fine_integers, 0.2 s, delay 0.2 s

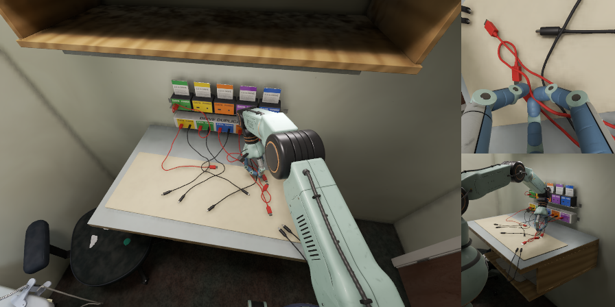R 529 171 864, -39 -26 -88, 75 47 -47, 9, tips 0 -22 146, 8 -3 141, -7 -3 141. Base. Head 8 50. Camera 46 221 1555, 64 9 -77, 14 -99 0
52883,17143,86366,-13695,-24949,6269,950,0,-2245,14640,751,-256,14079,-741,-262,14071,0,0,0,1411,8713

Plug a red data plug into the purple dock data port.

52216,18198,85258,-13694,-24932,6262,1070,0,-2294,14662,-749,-432,13170,736,-436,13166,1,-9,0,1406,8716
